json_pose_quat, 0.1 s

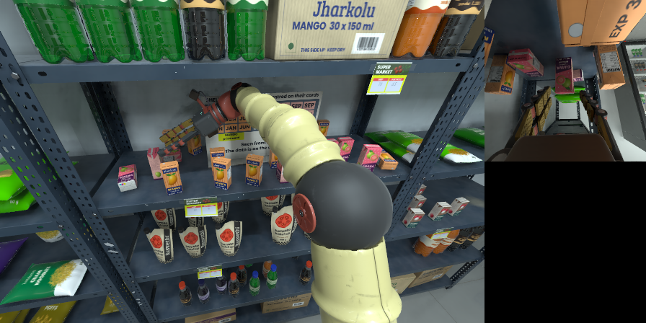R 644 314 115, 4 87 -50, -100 3 -1, 63. Base. Head -10 32. Camera 65 177 401, 83 -15 -53, -17 -98 0
{"arm": {"position": [0.644, 0.314, 0.115], "rotation": [0.364, -0.604, 0.620, 0.344], "gripper": 0.063}, "base": [0.000, 0.000, 0.000], "head": [-0.174, 0.559]}

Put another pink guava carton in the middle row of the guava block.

{"arm": {"position": [0.648, 0.323, 0.107], "rotation": [0.353, -0.607, 0.630, 0.333]}, "head": [-0.176, 0.561]}
